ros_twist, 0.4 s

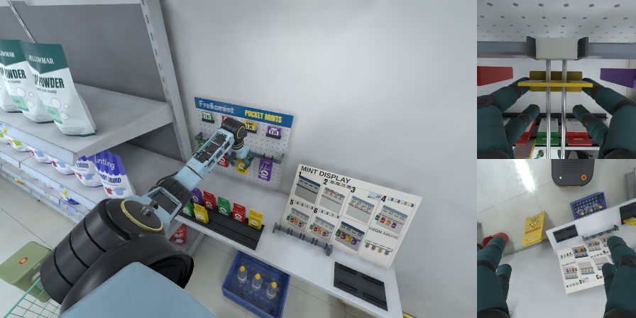R 376 -169 592, 0 0 -100, 0 100 0, 112, tips 19 -66 131, 19 66 131, -19 66 131, -19 -66 131. L 548 482 232, 28 10 -95, 34 -94 0, 52, tips 19 33 131, 19 -35 131, -19 -29 131, -19 28 131. Base. Head 45 40. Camera 115 61 762, 54 54 -64, 71 -71 0

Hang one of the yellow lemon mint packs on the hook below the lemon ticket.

right_twist: {linear: {x: -0.001, y: 0.000, z: 0.000}, angular: {x: 0.00, y: 0.00, z: 0.00}}
right_gripper: {position: 0.112}
right_thumb: {thumb_x: 0.000, thumb_y: 0.000, thumb_z: 0.000}
right_index: {index_x: 0.000, index_y: 0.000, index_z: 0.000}
right_middle: {middle_x: 0.000, middle_y: 0.000, middle_z: 0.000}
right_ring: {ring_x: 0.000, ring_y: 0.000, ring_z: 0.000}
left_twist: {linear: {x: 0.000, y: 0.002, z: -0.008}, angular: {x: 0.00, y: 0.00, z: 0.00}}
left_gripper: {position: 0.037}
left_thumb: {thumb_x: 0.000, thumb_y: -0.003, thumb_z: 0.000}
left_index: {index_x: 0.000, index_y: 0.005, index_z: -0.001}
left_middle: {middle_x: 0.000, middle_y: 0.004, middle_z: 0.000}
left_ring: {ring_x: 0.000, ring_y: -0.004, ring_z: 0.000}
cmd_vel: {linear: {x: 0.000, y: 0.000}, angular: {z: 0.000}}
head: {pan: 0.00, tilt: 0.00}
